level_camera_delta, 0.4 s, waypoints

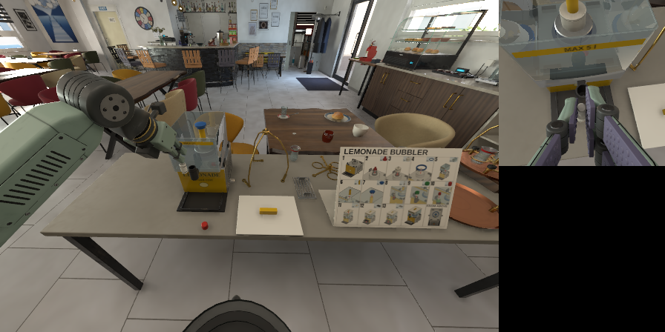R -211 279 406, 8 81 58, 99 0 -15, 8. Base. Camera 578, 0 62 78, 100 0 0

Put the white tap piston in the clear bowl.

R507510538500500500492 B500500500
